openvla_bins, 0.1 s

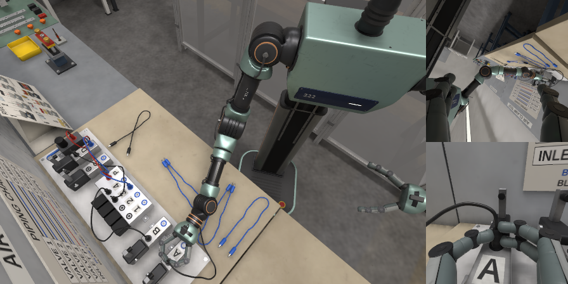R -157 409 781, -55 75 -37, -84 -50 22, 5, tips 0 -12 129, 12 9 131, -12 11 130. L 510 149 761, -84 -21 50, -32 94 -14, 126, tips 0 75 145, 12 -74 147, -12 -74 147. Base. Camera 1780, 2 -51 -86

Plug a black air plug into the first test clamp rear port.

128 128 128 128 128 128 0 128 128 128 128 128 128 128 128 128 128 128 128 128 128 128 255 128 128 128 128 128 128 128 128 128 128 128 128
